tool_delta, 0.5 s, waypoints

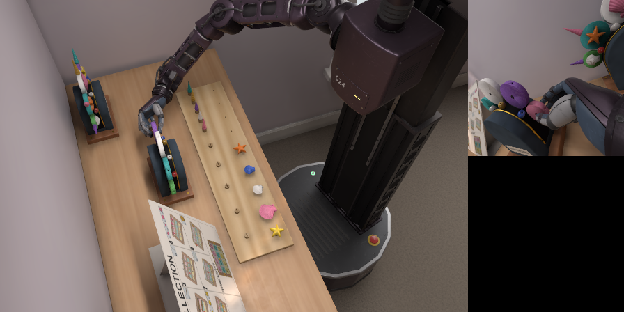R -229 1104 795, 31 22 -92, -94 -6 -33, 15, tips 13 27 104, 19 55 106, 3 54 106, -9 36 47, -18 35 43. Base. Camera 1215, 0 84 54, 100 0 0

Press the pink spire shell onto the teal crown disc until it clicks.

R497497470507487495508t500495500i501502500m501503499r500497507l500499505
